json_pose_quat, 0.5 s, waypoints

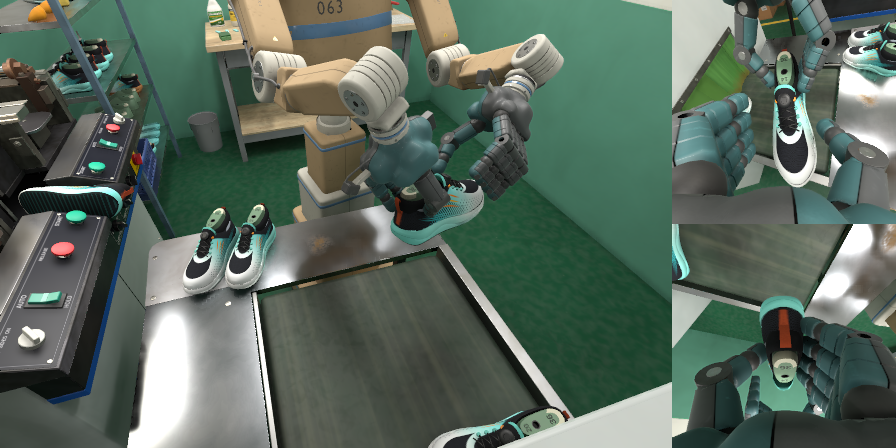R 660 -131 328, -1 43 -90, -99 -10 -4, 42, tips 0 -35 180, 43 33 183, 14 33 183, -14 33 183, -43 33 183. L 648 -7 342, 25 -75 -62, -96 -10 -26, 96, tips 0 63 181, 43 -59 184, 14 -59 184, -14 -59 184, -43 -59 184. Camera 1059 -492 747, -66 31 -69, 44 90 -3
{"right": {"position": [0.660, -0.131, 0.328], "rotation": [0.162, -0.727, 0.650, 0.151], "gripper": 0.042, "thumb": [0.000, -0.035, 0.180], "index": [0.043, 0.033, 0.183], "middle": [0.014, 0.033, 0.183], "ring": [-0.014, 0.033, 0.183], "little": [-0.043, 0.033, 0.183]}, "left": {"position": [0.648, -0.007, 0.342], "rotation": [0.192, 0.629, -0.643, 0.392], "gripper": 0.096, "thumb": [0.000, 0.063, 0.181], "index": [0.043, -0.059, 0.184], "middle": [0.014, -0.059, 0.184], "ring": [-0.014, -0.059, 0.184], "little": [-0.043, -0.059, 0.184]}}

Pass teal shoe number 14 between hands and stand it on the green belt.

{"right": {"position": [0.660, -0.132, 0.330], "rotation": [0.166, -0.726, 0.649, 0.155], "gripper": 0.028, "thumb": [0.000, -0.015, 0.174], "index": [0.043, 0.024, 0.181], "middle": [0.014, 0.023, 0.181], "ring": [-0.014, 0.023, 0.181], "little": [-0.043, 0.024, 0.181]}, "left": {"position": [0.657, -0.051, 0.298], "rotation": [0.197, 0.626, -0.639, 0.400], "gripper": 0.097, "index": [0.043, -0.060, 0.184], "middle": [0.014, -0.060, 0.184], "ring": [-0.014, -0.060, 0.184], "little": [-0.043, -0.060, 0.184]}}
